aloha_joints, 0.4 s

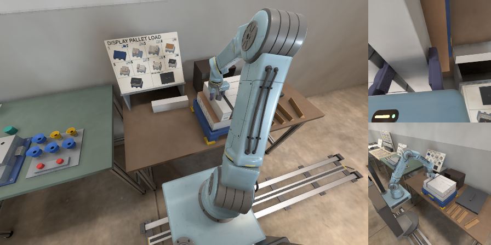R joints 30 30 16 108 -25 51 -21, 515 -152 234, 0 0 -100, 0 100 0, 54. Torso joints 532. Base. Camera 11 163 771, 57 -17 -80, -29 -96 0
[0.530, 0.528, 0.280, 1.883, -0.436, 0.887, -0.368, 0.74, 0.532, 0.000, 0.000, 0.000]

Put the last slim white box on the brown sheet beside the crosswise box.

[0.563, 0.474, 0.323, 1.841, -0.460, 1.005, -0.411, 0.74, 0.531, 0.000, 0.000, 0.000]
